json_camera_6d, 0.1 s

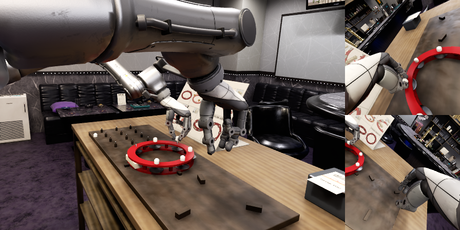R 97 63 537, -3 97 24, 81 -12 58, 27, tips 15 29 134, 26 73 136, 7 72 135, -11 43 71. L 20 78 944, -3 97 24, -99 -7 14, 6, tips 16 -37 135, 26 -60 136, 6 -58 135, -11 -45 62. Camera 376, 3 -97 -24
{"right": {"position": [0.097, 0.063, 0.537], "rotation": [-0.592, -0.209, 0.778, 0.805, -0.120, 0.580], "gripper": 0.027, "thumb": [0.015, 0.029, 0.134], "index": [0.026, 0.073, 0.136], "middle": [0.007, 0.072, 0.135], "ring": [-0.011, 0.043, 0.071]}, "left": {"position": [0.020, 0.078, 0.944], "rotation": [-0.154, 0.233, -0.960, -0.988, -0.066, 0.142], "gripper": 0.006, "thumb": [0.016, -0.037, 0.135], "index": [0.026, -0.060, 0.136], "middle": [0.006, -0.058, 0.135], "ring": [-0.011, -0.045, 0.062]}}

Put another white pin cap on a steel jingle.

{"right": {"position": [0.097, 0.063, 0.538], "rotation": [-0.592, -0.208, 0.779, 0.805, -0.120, 0.580], "gripper": 0.028, "thumb": [0.015, 0.028, 0.135], "index": [0.026, 0.072, 0.136], "middle": [0.007, 0.073, 0.135], "ring": [-0.011, 0.043, 0.071]}, "left": {"position": [0.020, 0.081, 0.946], "rotation": [-0.155, 0.233, -0.960, -0.987, -0.069, 0.143], "gripper": 0.000, "thumb": [0.015, -0.047, 0.133], "index": [0.025, -0.054, 0.134], "middle": [0.007, -0.054, 0.134], "ring": [-0.011, -0.045, 0.062]}}
